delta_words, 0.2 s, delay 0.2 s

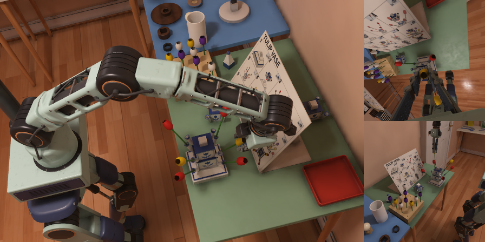R 48 981 584, -26 92 31, 14 35 -93, 27. Base. Camera 1212, -11 82 56, 99 13 0

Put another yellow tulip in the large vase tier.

R left 16 down 27 away 5 tipright 1 close 6 B500500500
